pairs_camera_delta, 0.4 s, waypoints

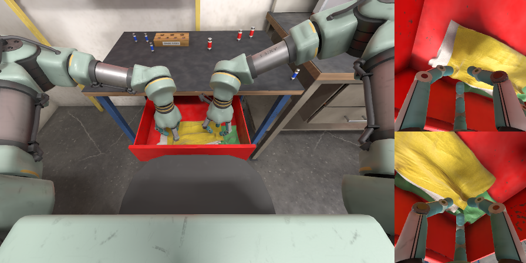R 81 -9 565, 1 56 83, 97 -22 14, 32, tips 0 -24 146, 21 12 147, -21 12 147. L -102 7 562, 1 56 83, 50 -72 48, 32, tips 0 24 146, 21 -12 147, -21 -12 147. Base. Head 0 55. Camera 1185, -1 -56 -83

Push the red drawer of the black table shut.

R: position x=+6 y=-48 z=-70 rotation rx=+0.2 ry=+15.0 rz=+22.4 grip=+1 thumb thumb_x=+0 thumb_y=-1 thumb_z=+0 index index_x=+0 index_y=+0 index_z=+0 middle middle_x=+0 middle_y=+0 middle_z=+0 | L: position x=-7 y=-52 z=-68 rotation rx=+0.0 ry=+0.1 rz=+0.0 grip=-1 thumb thumb_x=+0 thumb_y=+0 thumb_z=+0 index index_x=+0 index_y=+0 index_z=+0 middle middle_x=+0 middle_y=+0 middle_z=+0 | base forward=+0 left=+0 turn_left=+0.0
